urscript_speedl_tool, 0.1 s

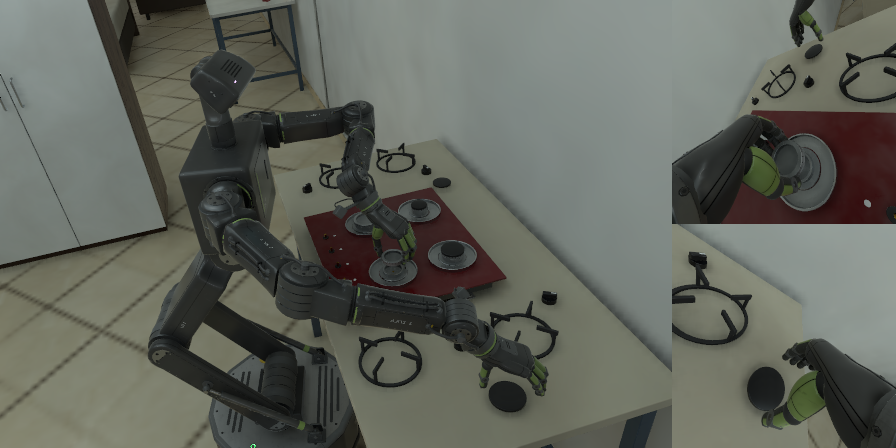R 248 926 743, 0 100 0, 100 0 -3, 86, tips 15 -3 124, 21 97 126, 4 97 125, -13 98 122, -28 98 106. L 47 877 1126, 1 100 0, -85 1 52, 53, tips 15 -12 125, 21 -81 125, 4 -81 126, -13 -74 122, -27 -76 109. Base. Camera 983, -6 56 83, 99 11 0

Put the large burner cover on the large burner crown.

speedl(in_tool([0.007, 0.001, -0.005, 0.00, 0.00, 0.00]), a=5) # right
rq_move(27) # right
set_thumb([0.000, 0.000, 0.000]) # right
set_index([0.000, 0.000, 0.000]) # right
set_middle([0.000, 0.000, 0.000]) # right
set_ring([0.000, 0.000, 0.000]) # right
set_little([0.000, 0.000, 0.000]) # right
speedl(in_tool([-0.006, 0.003, 0.000, 0.00, 0.00, 0.00]), a=5) # left
rq_move(153) # left
set_thumb([0.000, 0.000, 0.000]) # left
set_index([0.000, 0.000, 0.000]) # left
set_middle([0.000, 0.000, 0.000]) # left
set_ring([0.000, 0.000, 0.000]) # left
set_little([0.000, 0.000, 0.000]) # left
set_base([0.000, 0.000, 0.00])
